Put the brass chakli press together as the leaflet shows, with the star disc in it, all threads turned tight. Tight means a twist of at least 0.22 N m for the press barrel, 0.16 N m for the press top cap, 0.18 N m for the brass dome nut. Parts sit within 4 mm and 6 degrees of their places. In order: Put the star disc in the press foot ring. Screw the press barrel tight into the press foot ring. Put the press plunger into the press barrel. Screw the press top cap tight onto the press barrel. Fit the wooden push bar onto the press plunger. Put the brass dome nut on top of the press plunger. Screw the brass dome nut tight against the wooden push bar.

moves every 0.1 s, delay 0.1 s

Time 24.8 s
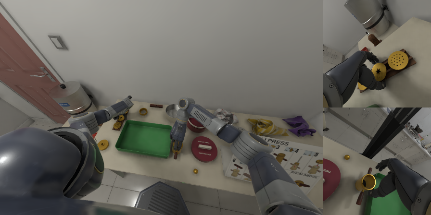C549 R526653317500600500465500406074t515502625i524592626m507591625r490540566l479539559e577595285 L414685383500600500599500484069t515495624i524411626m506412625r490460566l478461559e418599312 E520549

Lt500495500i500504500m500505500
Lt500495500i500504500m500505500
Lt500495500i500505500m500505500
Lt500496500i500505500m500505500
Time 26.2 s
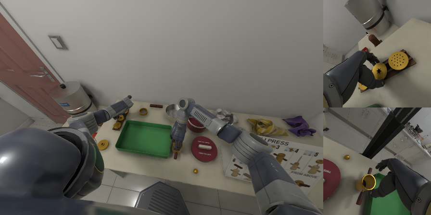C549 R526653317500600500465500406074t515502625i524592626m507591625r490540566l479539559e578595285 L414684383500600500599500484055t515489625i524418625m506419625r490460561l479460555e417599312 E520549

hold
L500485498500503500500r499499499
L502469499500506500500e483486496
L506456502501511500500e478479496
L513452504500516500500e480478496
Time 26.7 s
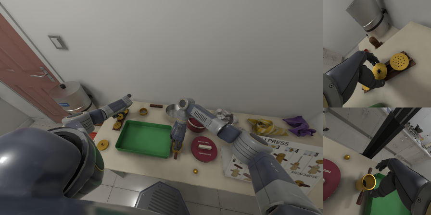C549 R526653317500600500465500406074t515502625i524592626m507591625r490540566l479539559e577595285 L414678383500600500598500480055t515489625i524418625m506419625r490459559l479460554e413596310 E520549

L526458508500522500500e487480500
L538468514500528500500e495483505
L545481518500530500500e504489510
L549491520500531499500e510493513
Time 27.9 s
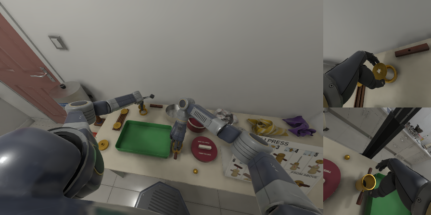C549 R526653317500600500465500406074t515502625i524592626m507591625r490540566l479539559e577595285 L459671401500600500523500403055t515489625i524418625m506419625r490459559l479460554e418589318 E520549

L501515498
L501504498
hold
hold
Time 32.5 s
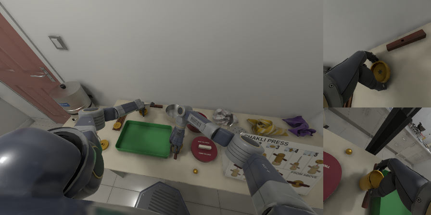C549 R526668317500600500465500406067t515506625i524588626m507587625r490540566l479539559e573599284 L459686402500600500517500401080t515501625i524406626m506407625r490460566l479461559e425597317 E520549

Rt500504500m500495500 Lt500497500i500504500m500505500
Rt500499500i500496500m500495500 Lt500497500i500504500m500505500
R500499498i500496500m500495500 Lt500497500i500504500m500505500
Ri500496500m499500500 Lt500502500i500504500m501500500
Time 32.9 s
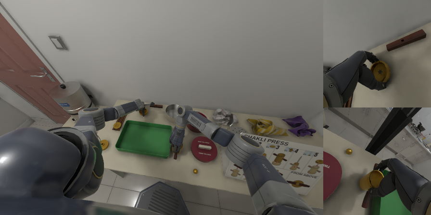C549 R526668317500600500465500406060t515507625i524584626m507581626r490540566l479539559e573599284 L459686402500600500517500401072t515498625i524411626m506412625r490460566l479461559e425597317 E520549

Ri500495500m500501500 Li500499500m500499500
Ri500495500 Lt500489500i500504500m500505499r500500499l500500499
Ri500495500 Lt501477500i499510500m499511499r500500497l500500497
Rt500506500i500497499m500496499 Lt501469497i499514499m500515497
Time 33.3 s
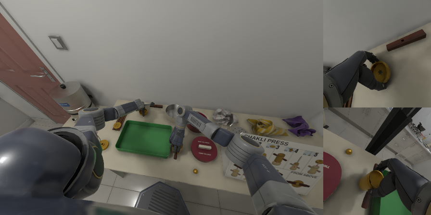C549 R526668317500600500465500406059t515506625i524579626m507581626r490540566l479539559e573599284 L459686402500600500517500401070t515499625i524413626m506413625r490460566l479461559e425597317 E520549

Rt500518499i499492499m499491498r500501498l500500498 Lt501471498i499514499r500500497l501499497
Rt501529497i498487498m499487497r500500497l500500497 Lt501470497i499515499m500516497r500500497
Rt502530496i498486498m500487497r500500497 Ll501499498
R500492499t502531495i499484497m500485496r500500497l501500497 L500490499r500500497l500500498e498493504
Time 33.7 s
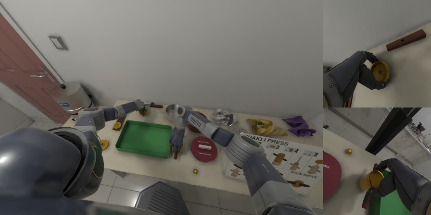C549 R526668317500600500465500407055t515508625i524578625m506579625r490540564l479539558e573599284 L459686402500600500517500401067t515496625i524414626m506414625r490460562l479460556e425597317 E520549

R500480499t502530495r500500497 L500476499500501500500e490486504
R502466499r500500497l501501498 L502461497r500499497l500500498e483481501
R504453498i498484497r500500497l500500498 L504449494500502500500e480477500
R513454500500503500500 L510447487500503500500e481476500
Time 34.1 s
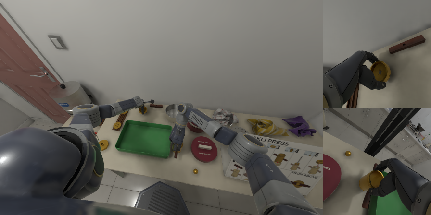C549 R526660317500600500465500406054t515509625i525578625m506579625r490540560l480539555e576597284 L459677401500600500516500401067t515496625i524414626m506414625r490460559l479460553e420592317 E520549

R528464505500507500500r500501497l500501498 L519453478500503500500r500499498l500499498e485479499
R540478508500510500500 L528466469500504500500e491487499
R547491510500512500500 L534480463500504500500e497495500
R550498511500512500500r499501499l500501499 L537492459499504500500r499498499l500499500e502502501
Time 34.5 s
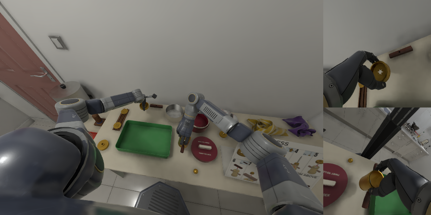C549 R537645320500600500456500410054t515509625i524578625m506579625r491541557l479540552e586592283 L467658393500600501511501401067t515496625i524414626m506414625r490458556l478459551e412583317 E520549

R550498511500512500500 L538497458500504500500e506506502
R549498510500512500500 L538499457500505500500e510508504
R548498510500512500500r500502499l500501499 L537499457499505500500e513509505
R544498509501511500500 L537498457499504500500e517510507
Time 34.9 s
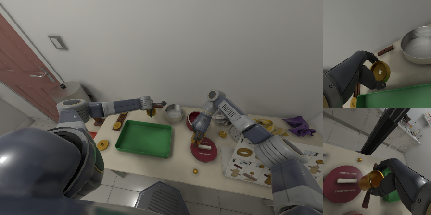C549 R558645325500600500440499420054t515509625i524578625m506579625r490541557l479541551e594590278 L483656375500600501504501400067t515496625i524414626m506414625r489457556l478458551e413585317 E520549

R536498507501508499500 L538499457500504500500e520510508
R523499504500505499500 L538499458500504500500e524511509
R510498501 L537499458500504500500e527512509
L536499458500505500500e530512508
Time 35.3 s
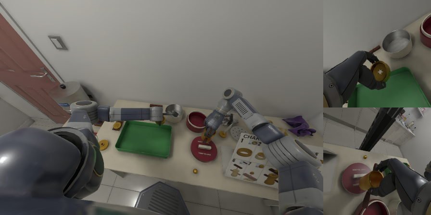C549 R573645329500600500430500428054t515509625i524578625m506579625r490543556l478542550e598587276 L499656357500600500498500400067t515496625i524414626m506414625r489457556l478458551e421590320 E520549

R499498498 L537499457500505500500e533512508
L537499457500504500500e537512507
L537499458499504500500e540512505
L537501458499504500500e541513502
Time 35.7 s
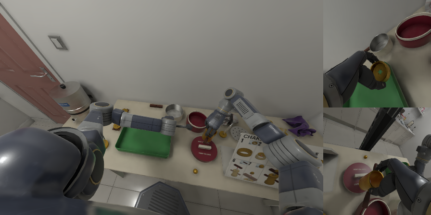C549 R574645329500600500430500428054t515509625i524578625m506579625r490543556l478542550e598587276 L515656339500600501492501400067t515496625i524414626m506414625r489457556l478458551e436595323 E520549

L537503458500504499500e543513499
L533509461500504499500e540513495
L528518467500504500500e534513491
L521526475500504500500e526513490
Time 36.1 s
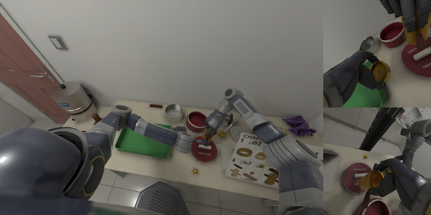C549 R574645329500600500430500428054t515509625i524578625m506579625r490543556l478542550e598587277 L531658321500600500486500401067t515496625i524414626m506414625r489457556l478458551e454601323 E520549

L513531483e516512490
L507532491500502499500e508511490
L503530496e504509492
L500522498
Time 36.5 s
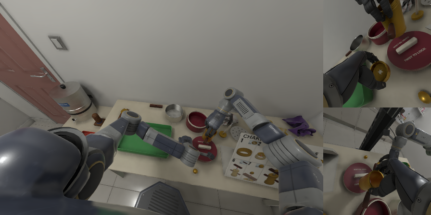C549 R574645329500600500430500428054t515509625i524578625m506579625r490543556l478542550e598587277 L538672314500600500481500402067t515496625i524414626m506414625r489457556l478458551e462607318 E520549

L499509499
hold
hold
hold
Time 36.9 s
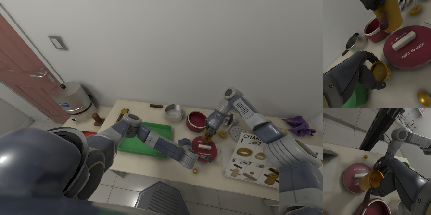C549 R574645329500600500430500428054t515509625i524578625m506579625r490543556l478542550e598587277 L538678313501600500481500402067t515496625i524414626m506414625r489457556l478458551e462608317 E520549

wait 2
R498499499 L498499499
hold
R498498498
hold
Lt503471497i498515499
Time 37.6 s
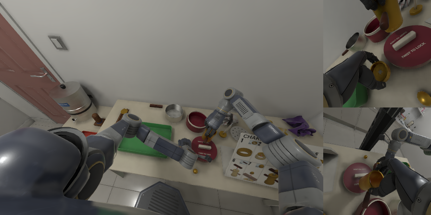C549 R574645329500600500430500428054t515509625i524578625m506579625r490543556l478542550e598587277 L538678313501600500481500402067t515496625i524414626m506414625r489457556l478458551e462608317 E520549

L499499499
L499505500
L499511500
Rt503530495i497483497 L499513499
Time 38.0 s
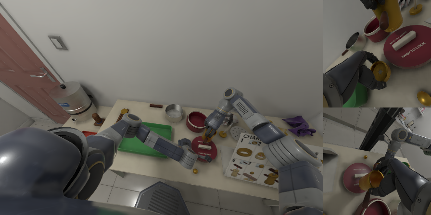C549 R573645329500600500430500428054t515509625i524578625m506579625r490543556l478542550e598587277 L538679313501600500481500402067t517496625i523414626m506415625r489457556l478458551e462609316 E520549

L499512499t500470497
L499509500
L499506499
L499504499
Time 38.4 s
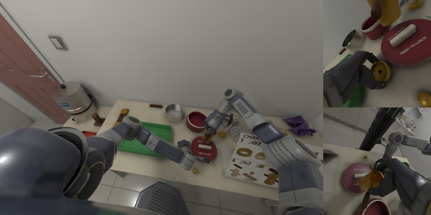C549 R573645329500600500430500428054t516509625i523578625m506579625r490543556l478542550e598587277 L538684313501600500481500402067t516496625i523414626m506415625r489457556l478458551e462611314 E520549

L499504499
hold
hold
Rt501535493i498481496m501484496 L499501499t500478499i499511500m500512499
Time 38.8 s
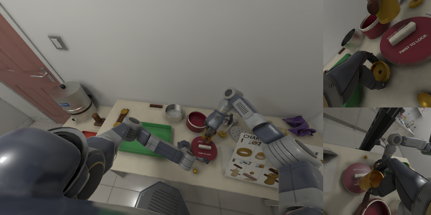C549 R574645329500600500430500428054t516509625i523578625m506578625r490543556l478542550e598587277 L538686314501600500481500402067t516496625i523414626m506414625r489457556l478458551e462611314 E520549

Rt502541490i498478495m500481495 L499500500t500492500i500504500m500504500e501497502
Rt502542489m500480494 Lt500501500i500499500m500499500
Ri498477495 Lt500502500i500498500m500498500
Lt500502500i500497500m500497500
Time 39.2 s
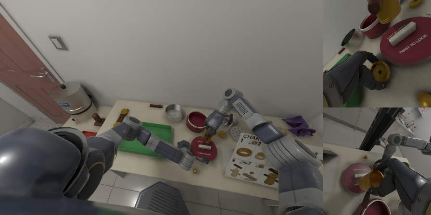C549 R574645329500600500430500428054t516509625i524578625m506579625r490543556l478542550e598588277 L538687314501600500481500402070t516498624i524413626m506413625r489457556l478458551e463611314 E520549

Lt500503500i500496500m500496500
Lt500508500i500490500m500489500r500502504l501502503
Lt500506500r500501503l500501503
Lt499502500r500502506l500501504
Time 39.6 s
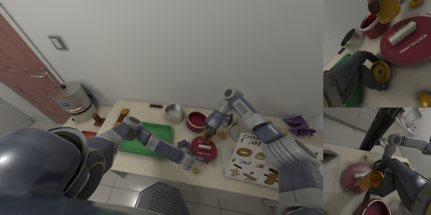C549 R573645329500600500430500428054t515509625i524578626m506579625r490543556l478542550e598588277 L538687314501600500481500402085t516505625i524405626m506405626r490458558l478459553e463611314 E520549

hold
Lr500500504l501502504
Lr500500502
L500496499r500500502l501501503
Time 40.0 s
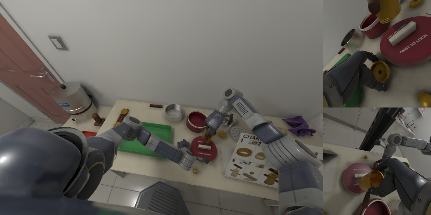C549 R574645329500600500430500428054t515509625i524578626m506579625r490543556l478542550e598588277 L538687314501600500481500402088t515505625i524402626m506401625r490459563l478461557e463611314 E520549

L499485499r500500502
L499472499r500500502
L498460500e496487512
L494453501r500501501e494484514
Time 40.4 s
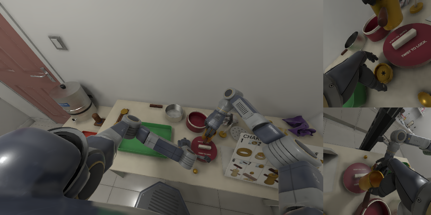C549 R574645329500600500430500428054t515509625i524578626m506579625r490543556l478542550e598588277 L538678314501600500481500402088t515505625i524402626m506401625r490459566l479461559e462610316 E520549

L480460506500498500500e481486513
L466472510500497500500e468488510
L456486514500496500500e458490506
L451495516500494501500e453490502
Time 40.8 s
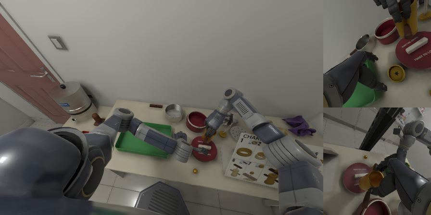C549 R573645329500600500430500428054t515509625i524578626m506579625r490543556l478542550e597588277 L528663317501600500484500401088t515505625i524402626m506401625r490460566l479461559e453603321 E520549

L450499517500492501500e454490497
R497498498 L451500517500490501500e456490494
R488499493500497500500 L451501517500486501500e459491492
R478499488501494500500 L451500518500482500500e463493489
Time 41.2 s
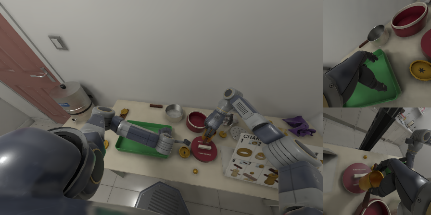C549 R573645329500600500430500428054t515509625i524578626m506579625r490543556l478542550e598588276 L506663325500600500497500400088t515505625i524402626m506401625r490460566l479461559e433599320 E520549

R471498485501492500500 L452499519500479500500e466495486
R468498484500491501500 L451499519500478501500e470496484
R467498484500491501500e496500503 L451499518500477501500e472496483
R467499484500491500500e496497505 L451500516500476500500e474497481
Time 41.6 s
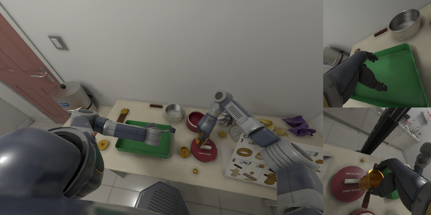C549 R560645323499600501440500420054t515509625i524578626m506579625r490543556l478542550e597591275 L485662334500600500529500404088t515505625i524402626m506401625r490460566l479461559e417596314 E520549

R467499484500491500500e493500505 L450500512500475500500e475498480
R468501484500491501500e491504505 L449499508500475501500e477498478
R471506485500492501500 L449499504500476501500e478499476
R475513487500493501500 L449499501500476501500e479498476
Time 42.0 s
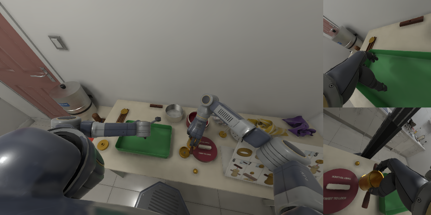C549 R546646316499600501452500412054t515509625i524578626m506579625r490543556l478542550e595591277 L463663339500600500562500422088t515505625i524402626m506401625r490460566l479461559e406595305 E520549

R482519490500495501500 L449499496500476500500e480498474
R490522493500497500500 L449499493500476500500e481498471
R496522496 L450499489500476501500e483498470
R499520498 L450499487500476501500e485498470
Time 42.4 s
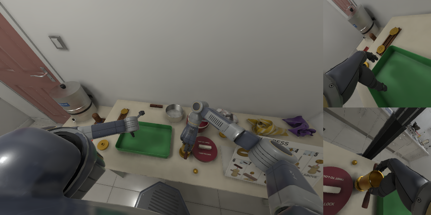C549 R539655313499600500458500409054t515509625i524578626m506579625r490543556l478542550e591595278 L440662338501600500586499449088t515505625i524402626m506401625r490460566l479461559e396594292 E520549

R500512499 L450500486500476501500e486497470
L450500487500476500500e489497471
L450499487500477500500e491497473
L450500487500477501500e490490480
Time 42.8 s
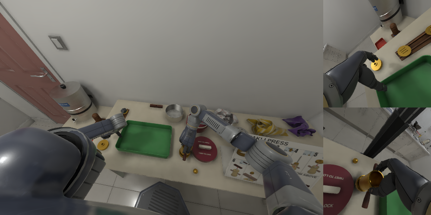C549 R539660313499600500458500409054t515509625i524578626m506579625r490543556l478542550e589597278 L418663332501600500599499484088t515505625i524402626m506401625r490460566l479461559e390593278 E520549

L452504487500477501500e492488487
L456509489500479501500e495494488
R501499499 L471517492500486500500e501504494
L487521495500494500500
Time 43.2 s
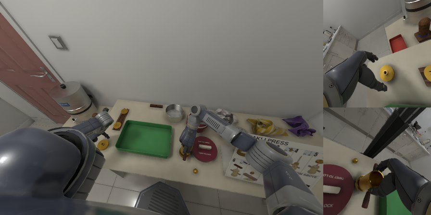C549 R539660313499600500457500409054t515509625i524578626m506579625r490543556l478542550e589597278 L398666328500600500599500516088t515505625i524402626m506401625r490460566l479461559e386589270 E520549

L497514497
hold
hold
hold
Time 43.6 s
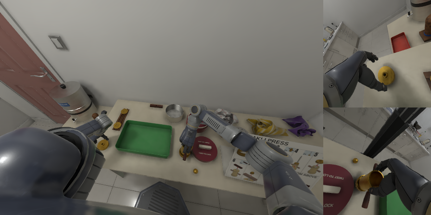C549 R539660313499600500457500410054t515509625i524578626m506579625r490543556l478542550e589597278 L396671327500600500598500519088t515505625i524402626m506401625r490460566l479461559e387591269 E520549

hold
L501499499
R501498498 L502499499
hold
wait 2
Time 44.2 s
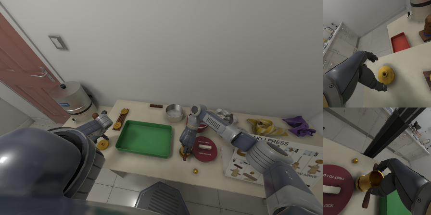C549 R539660313499600500457500410054t515509625i524578626m506579625r490543556l478542550e590597277 L396671327500600500598500519088t515505625i524402626m506401625r490460566l479461559e387591269 E520549

R501502498500499501500
R501505497500499502500 L501499499500499500500
R501506497
R501505498
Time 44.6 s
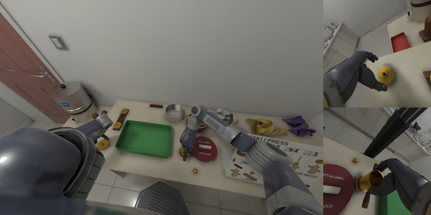C549 R539661313498600500458499409054t515509625i524578626m506579625r490543556l478542550e589598277 L396671327500600500598500519088t515505625i524402626m506401625r490460566l479461559e388592269 E520549

R500505498 L500499498
R500504499
R501502499
hold
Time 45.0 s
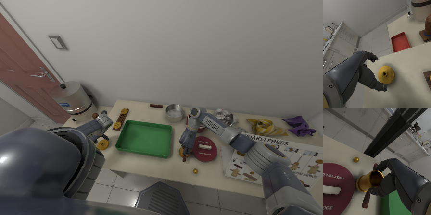C549 R539664313497600500458499409054t515509624i524578626m506579625r490543556l478542550e589599277 L396671327500600500598500520088t515505625i524402626m506401625r490460566l479461559e387592269 E520549

hold
R501501499t502542489m500479494
R501502499501504500500t503543489
R501502499501521500500i497476494
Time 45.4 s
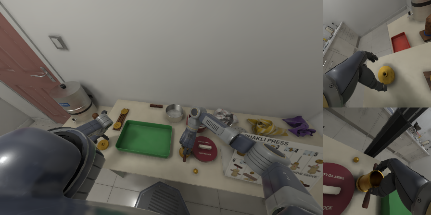C549 R539664313497600500458499409054t515510624i524578626m506579625r490543556l478542550e589599277 L396671327500600500598500520088t515505625i524402626m506401625r490460566l479461559e388592269 E520549

R501502499500538500500e520515471
R501502499500547500500
R501502499500549500500e520522455
R501502498500549500500
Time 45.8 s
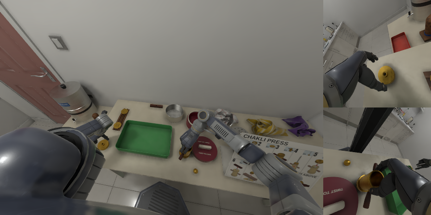C549 R539665313498600502421500438054t513510624i524578625m507579625r490543556l478542550e596605266 L396671327500600500598500520088t515505625i524402626m506401625r490460566l479461559e388592270 E520549

R501502498500549500500
R500502498500549500500t507543488m499478493e502524449
R500503498500548500500
R500503497500548500500
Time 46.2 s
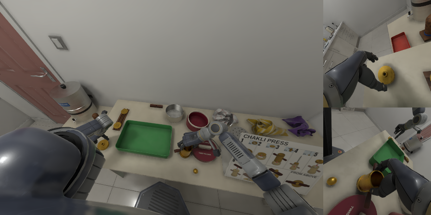C549 R539665313500600503400500507053t512510624i524577625m507579625r490543556l478542550e600615245 L396671327500600500598500520088t515505625i524402626m506401625r490460566l479461559e388592270 E520549

R500503497500549499500t508543489
R499503497500549499500
R498503498500548500500
R498502498500548500500
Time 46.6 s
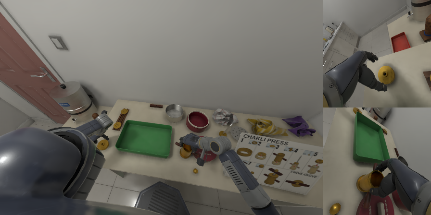C549 R539665313502600503430500571053t513509624i523577625m506579625r490543556l478542550e589626225 L396671327500600500598500520088t515505625i524402626m506401625r490460566l479461559e387592270 E520549

R498502499499548500500t508543489i498477495
R497502500500549500500
R497501500500545500500
R498501500501528500500
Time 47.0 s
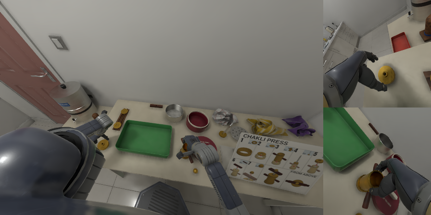C549 R539665313503600500495500600054t515509624i523577625m506578625r490543556l478542550e569633217 L396671328500600500598500520088t515505625i524402626m506401625r490460566l479461559e388592270 E520549

R499501500501511500500
hold
hold
R499500499500500502500t504534494i498483497m500485496
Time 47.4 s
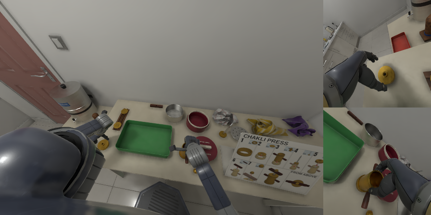C549 R539665313503600500520499598054t516509624i524577625m506578625r490543556l478542550e564634218 L396671328500600500598500520088t515505625i524402626m506401625r490460566l479461559e388592270 E520549

R500499499500498503500t501512499i499494499m500495499
R500498498500492502500t500499500i500501500m500501500
R501499497500483501500t499498500i500502500m500502500
R501499497500469501500t499497500i500503500m500503500e520495497
